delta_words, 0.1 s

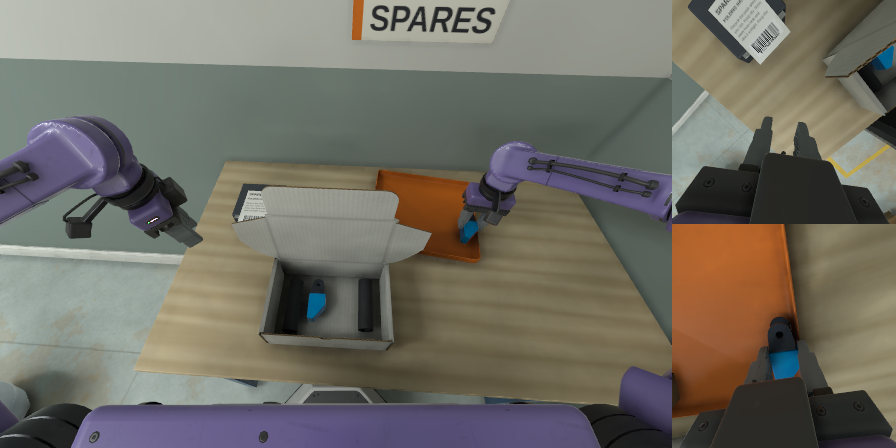R 350 566 406, 0 100 0, 98 0 -19, 35. L -277 421 282, 15 98 9, 53 0 -85, 30. Base. Head 0 54. Camera 602, 0 81 58, 100 0 0

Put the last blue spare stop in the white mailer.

R left 2 up 29 near 1 tipaway 0 close 10 L right 0 B500500500
